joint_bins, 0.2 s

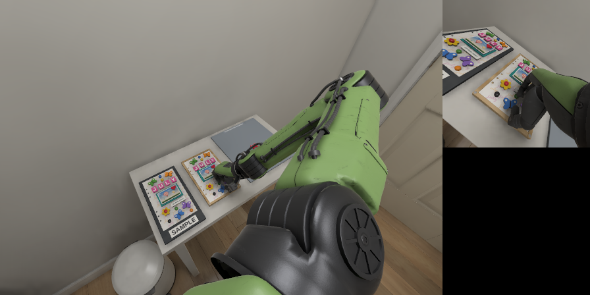R joints -56 92 124 -34 101, 328 -357 7, -5 9 -99, 99 -14 -6, 12, tips 17 28 107, 18 66 108, 7 43 74, -10 40 66. Torso joints 701. Base. Head -51 48. Camera 98 -62 647, 42 -52 -75, -78 -63 0

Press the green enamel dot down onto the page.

121 141 124 135 142 32 128 128 128 128 128 128 128 128 128 128 128 128 128 128 128 128 128 128
